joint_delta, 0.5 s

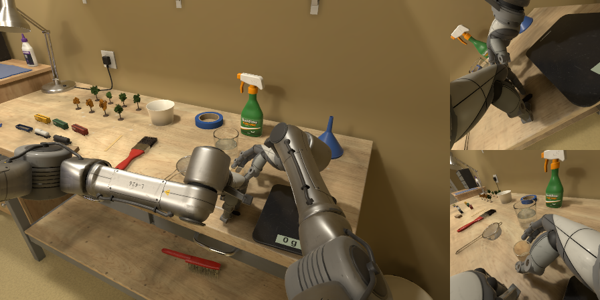R joints 63 19 -36 54 88 -57 10, 794 25 38, -33 63 -71, 88 47 0, 54, tips 13 16 134, 26 86 135, 6 86 136, -11 44 71. L joints 64 25 -72 97 30 -88 81, 680 -13 4, 1 8 -100, -100 0 -1, 11, tips 17 -31 122, 18 -70 123, 7 -47 80, -10 -44 72. Torso joints 711. Camera 171 -262 536, 75 40 -52, 46 -89 -1

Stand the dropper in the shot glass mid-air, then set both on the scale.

R501500500499501500499485t501507500i500491500m500492499r500500500 L498499498497502502498489t502492500i501506500m500500500r500500499
